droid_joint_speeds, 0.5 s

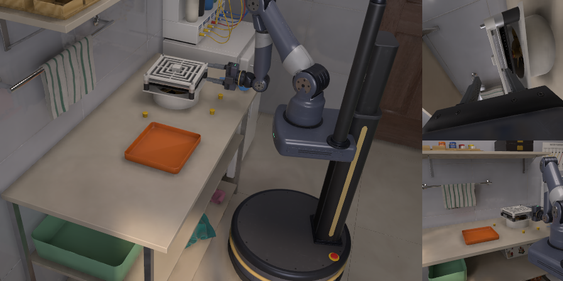R joints 36 54 130 -24 -94 88, 458 -179 159, 98 -21 0, 0 0 -100, 56. Torso joints 501. Base. Camera 402 1614 1087, 1 -81 -58, -100 -6 7

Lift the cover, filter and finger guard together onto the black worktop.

[-0.16, 0.18, -0.32, 0.16, 0.13, 0.06, 0.49, 0.000, 0.000, 0.000, 0.000]
